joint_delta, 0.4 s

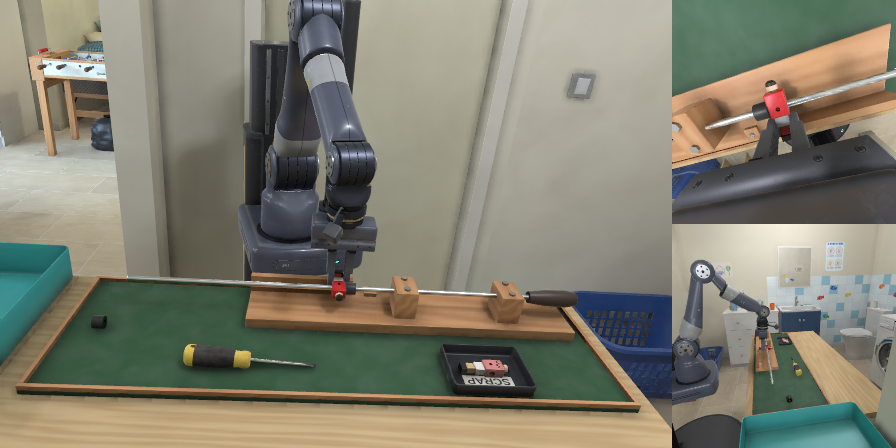R joints 0 25 97 0 60 15, 448 5 856, -5 1 -100, -26 -97 1, 18. Torso joints 386. Base. Camera 1200 -271 1332, -86 30 -42, 29 95 8

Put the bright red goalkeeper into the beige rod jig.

R500501499500500501515 B500500500
